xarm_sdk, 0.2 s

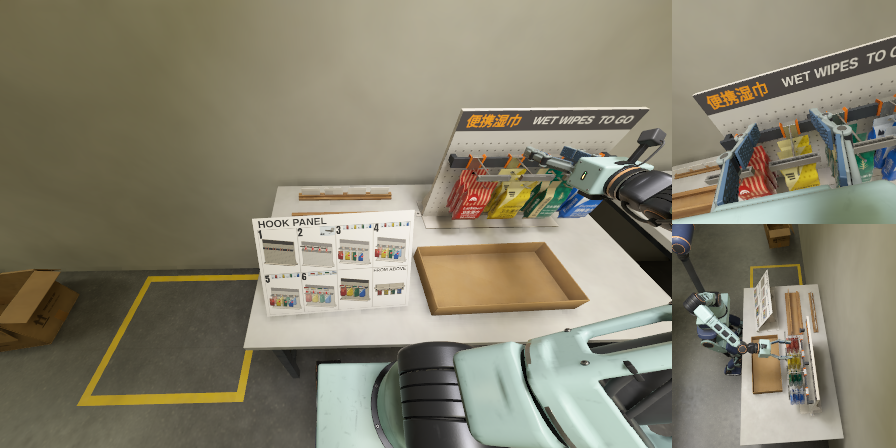R 535 -425 371, 96 1 -26, 1 -100 0, 87. Base. Camera -2 134 715, 66 -1 -75, -2 -100 0
arm.set_servo_cartesian([534.6, -424.6, 371.4, -179.9, -74.8, 0.3])
arm.set_gripper_position(538)
base.move(0.0, 0.0, 0.0)

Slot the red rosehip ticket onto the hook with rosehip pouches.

arm.set_servo_cartesian([534.5, -424.8, 371.4, -180.0, -74.8, 0.3])
base.move(18.5, 27.7, 0.1)
